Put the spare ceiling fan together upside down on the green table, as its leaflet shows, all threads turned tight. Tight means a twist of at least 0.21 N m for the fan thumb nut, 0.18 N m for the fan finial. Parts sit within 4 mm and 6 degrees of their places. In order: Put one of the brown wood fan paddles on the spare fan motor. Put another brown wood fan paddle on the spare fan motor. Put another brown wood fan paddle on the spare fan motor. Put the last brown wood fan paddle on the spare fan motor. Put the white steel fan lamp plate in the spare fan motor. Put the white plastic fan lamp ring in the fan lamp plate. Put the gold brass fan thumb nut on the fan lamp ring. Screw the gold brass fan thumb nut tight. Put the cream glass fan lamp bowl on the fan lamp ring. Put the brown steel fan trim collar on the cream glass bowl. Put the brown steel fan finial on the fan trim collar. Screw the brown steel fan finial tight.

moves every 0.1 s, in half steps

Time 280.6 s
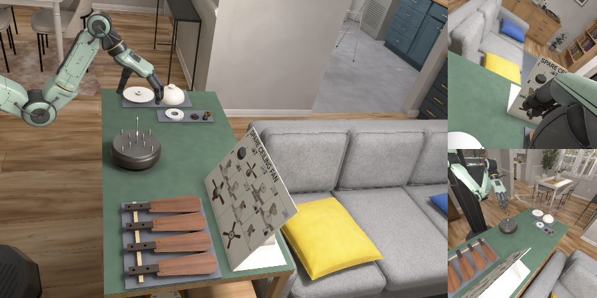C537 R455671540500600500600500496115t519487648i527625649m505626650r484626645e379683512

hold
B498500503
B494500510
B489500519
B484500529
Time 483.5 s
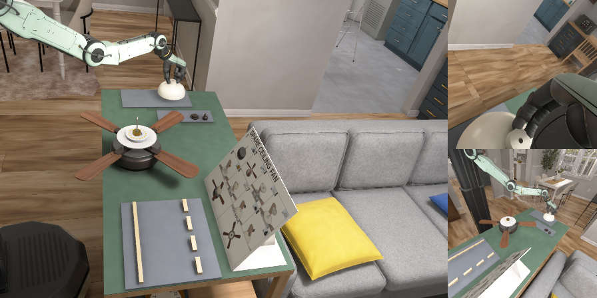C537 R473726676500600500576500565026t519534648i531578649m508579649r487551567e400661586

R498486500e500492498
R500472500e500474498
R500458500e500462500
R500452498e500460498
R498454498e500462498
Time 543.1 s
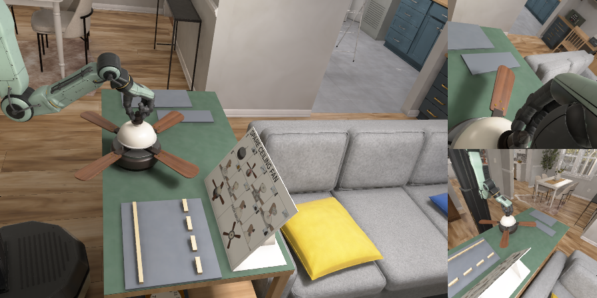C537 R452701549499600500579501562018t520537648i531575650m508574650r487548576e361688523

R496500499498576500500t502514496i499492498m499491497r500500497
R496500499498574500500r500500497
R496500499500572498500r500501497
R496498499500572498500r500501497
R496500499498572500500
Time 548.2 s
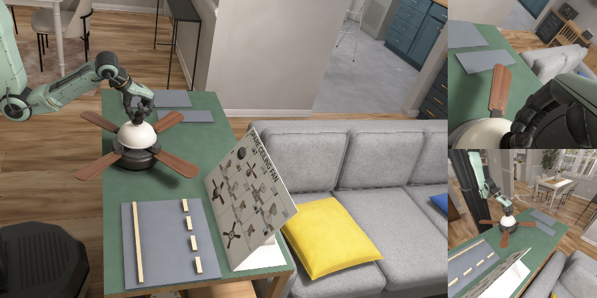C537 R452701550499600499582501557018t519537648i531572650m508575650r487549576e358688523

R502498500500572498500t502517495r500500497
R502498498500570498500r500500497
R502498498498570498500r500501497
R502498500498572500500
R502498498500572500500r500501497
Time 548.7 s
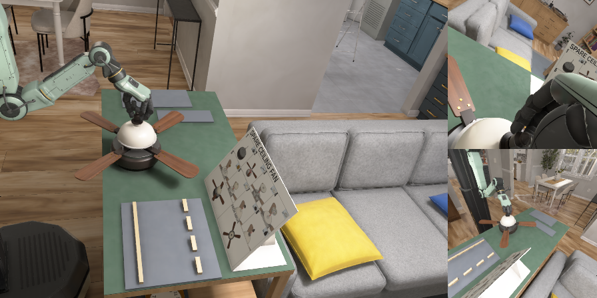C537 R452701550500600500600500491017t520537648i531572650m508574650r487549572e353689524

R502498498500574500500
R502498498498578500500t501517495r500501497
R500498498498580500500
R500498498500552500500
R500498498500518502500r500501499
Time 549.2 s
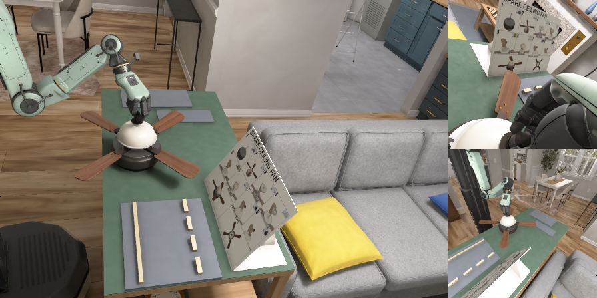C537 R453701550501600500573499432017t519537648i531572650m508574650r487551568e363687530

hold
Rt501515496i499494498m500492497
Rt501512496m500494497
R500498498500498500500t500505499i500498499m500497499
R500498498500496500500t499500500i500501500m499500500
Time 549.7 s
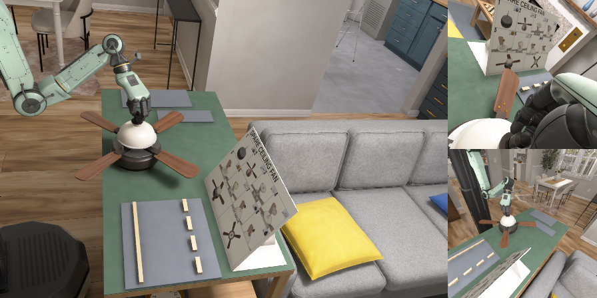C537 R453701550500600499573500432019t519535649i531572650m508574650r487551568e363687531

R498498498500496500500t500499500m500501500
R498498500500494500500i500501500m500501500
R500500500500488500500i500501500m500501500
R500502500500478500500t500498500i500503500m500503500
R498500500500456500500t500494500i500508500m500507500r500499503
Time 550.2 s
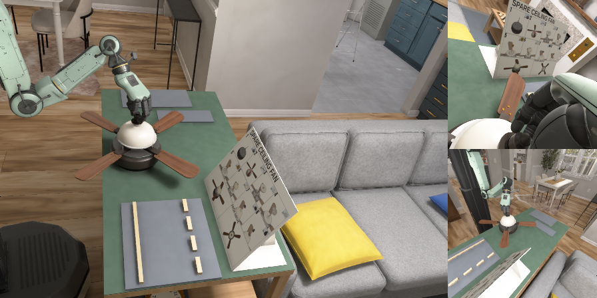C537 R453701550500600499582500443025t519533649i531575650m508577650r487551568e361688529

R498500500500432500500t500493500i500508500r500498507
R498500498500424500500t500497500r500497508
R498500498502426500500r500498507
R500500500502428500500t500502500r500499505
R500500502500428500500
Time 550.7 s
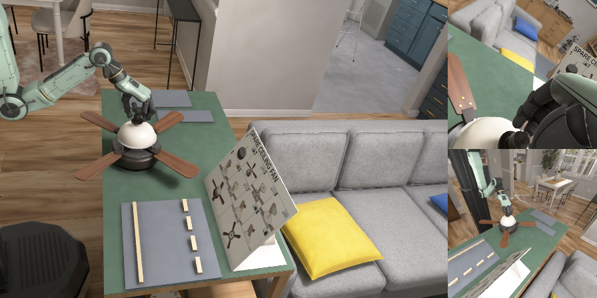C537 R452701549499600499600501502035t519529649i531582650m508583650r487548578e353689524

R500498500500428498500r500500502
R500498498502428498500
R500500498502428500500
R500500500502426502500
R500500500502422502500
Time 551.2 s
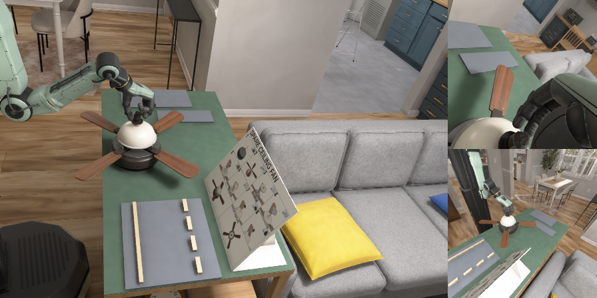C537 R452701549500600499575500566034t519530649i531582650m508583650r487548579e360688523

R500500498500416502500
R500500498500418502500
R500500498502448502500
R500498498502482502500
hold
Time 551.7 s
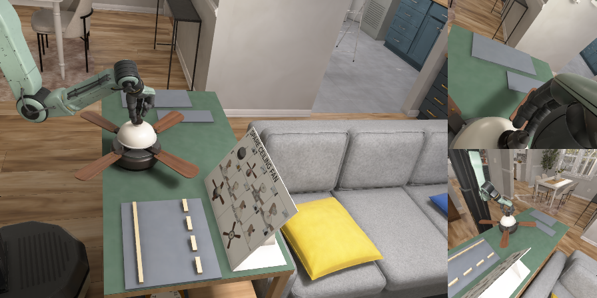C537 R452700549500600500529500596034t519530649i531582650m508583650r487548579e374686521

R498500502
hold
hold
Rt500504500i500497500m500496500
Rt500505500i500496500m500494500
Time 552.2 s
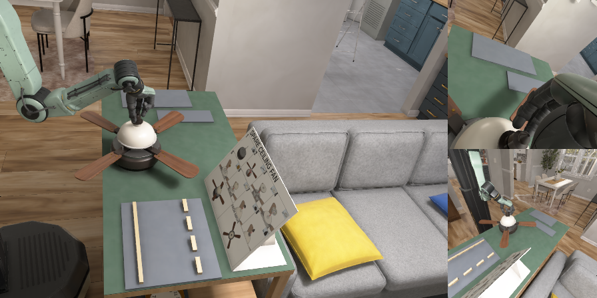C537 R452701549500600500529500596032t519530649i531582650m508582650r487548579e374686521

R500500500500502500500t500505500i500495500
Rt500505500i500495500m500494500
R500500500500504500500t500504500i500495500m500494500
R500500500500506500500t500499500i500495500m500494500
R500500500500508500500t500501500i499500500m500498499
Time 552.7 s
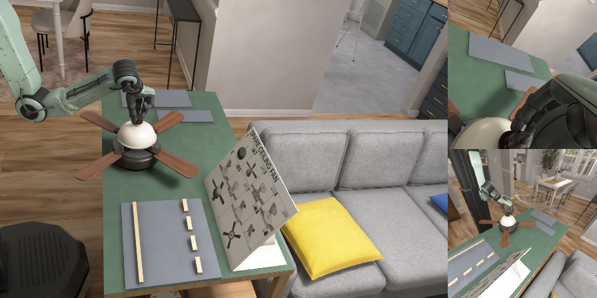C537 R452701549500600500533500594020t519535649i531574650m508574651r487548579e373686522

R498500500500516500500t501508498i499498499m500496498r500500499
R498500500500546500500t501516496i499495498m500494497r500500496
R500500500498574500500t502519494i499492498m500491496
R498498502498582498500r500500496
R498498502500580498500t502518495i498492498m500490496r500500497
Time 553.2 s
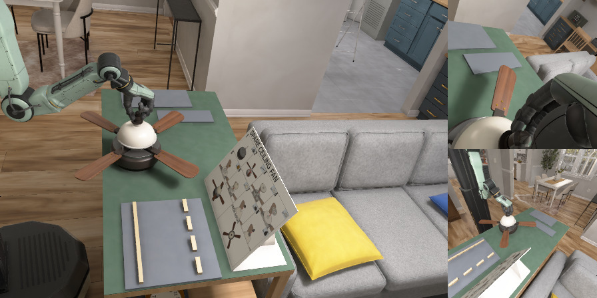C537 R452701549499600499578501563017t519538648i531574650m508574650r487548575e361688523

R500500502500576498500r500500497
R500500502498574498500m499490496r500501497
R500498500498572498500
R500498500500572498500r500501497
R500500500500572500500
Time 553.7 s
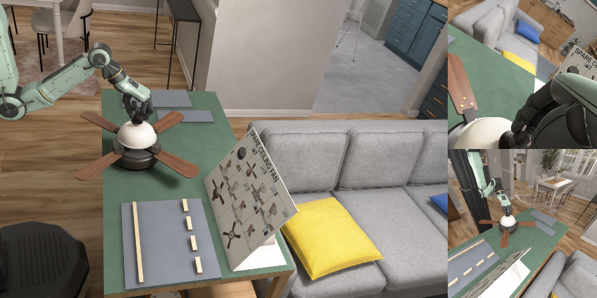C537 R452701549500600500600500498017t519538649i530574650m508574650r487549570e352689523

R500500500498570500500i499492497r500501497
R500498500498574500500
R502498500500580500500
R502498500500580500500r500502499
R500498500498552500500
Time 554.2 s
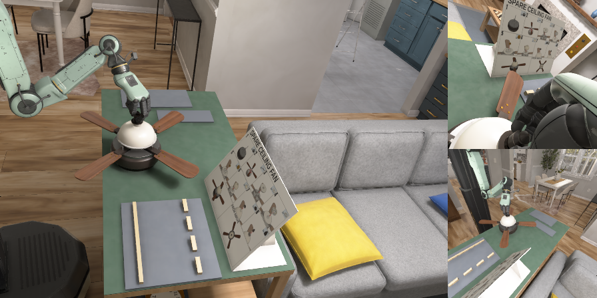C537 R452701549500600500578500437017t519537649i531574650m508573650r487551568e361688529

hold
hold
hold
hold
Rt501510497i499496499m500495498
R500498500500496500500t500501500i500499500m500499500
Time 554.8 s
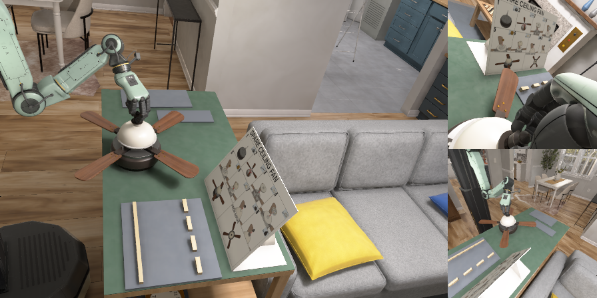C537 R452701549500600499573499431017t519537649i531574650m508574650r487552567e363687531

R500498500500494500500t500499500i500501500m500501500
R500500500500494500500
R500500500500488500500t500500499i500501500m500501500
R500500500500476500500t500499500i500501500m500501500
R500500500502454500500t500496500i500505500m500505500
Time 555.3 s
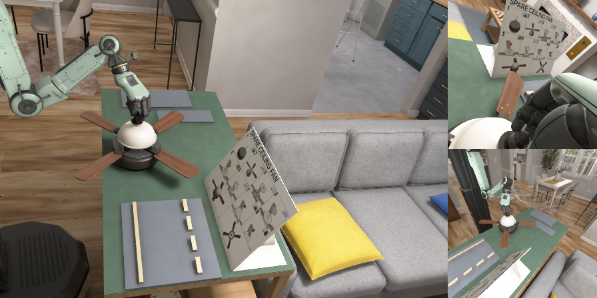C537 R452701549500600499578499438022t519535649i531576650m508575651r487552567e360688529

R498500498502432502500t500493500i500507500m500509499r500498505
R498500498500424500500t500495500i500505500r500496508
R500500500500426498500t500498500m500503500r500497508
R500500500502428498500r500499507
R500500500502428500500
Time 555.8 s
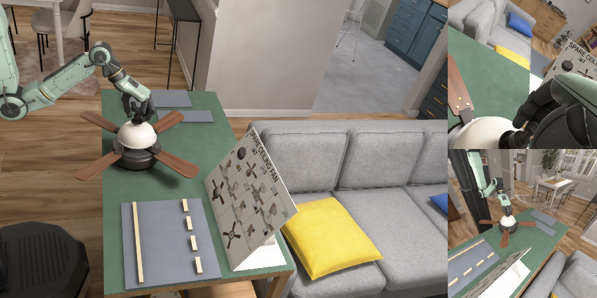C537 R452701549499600499600500497035t519529649i531582650m508584650r487548576e352689524

R500500500500428500500r500500503
R500500500500428500500
R500500498502426500500
R500500498502424500500
R502500500502422500500
